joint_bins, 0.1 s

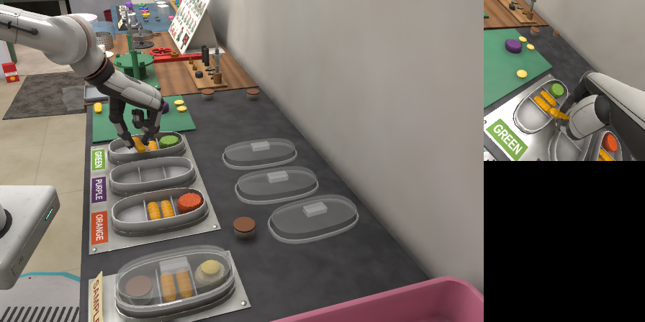R joints -16 -24 134 3 46 -35, 424 163 74, -8 -1 -100, 86 51 -8, 5, tips 21 48 176, 22 85 178, 9 64 91, -14 60 82, -31 58 74. Torso joints 320. Base. Camera 666 -704 563, 1 84 -54, 100 -1 1

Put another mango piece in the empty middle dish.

138 130 128 125 127 132 0 128 128 128 128 128 128 128 128 128 128 128 128 128 128 128 128 128 128 128
